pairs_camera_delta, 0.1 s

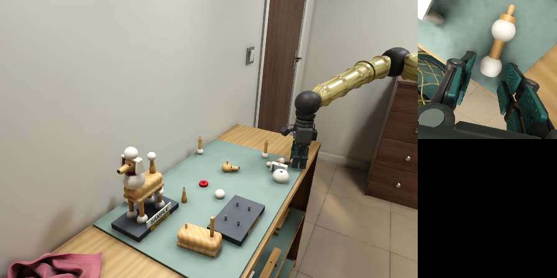R 344 83 1074, -1 91 41, 15 -40 90, 43. Camera 549, 2 -91 -42

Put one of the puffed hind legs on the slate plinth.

position x=-1 y=-5 z=-2 rotation rx=+0.1 ry=+0.0 rz=+0.0
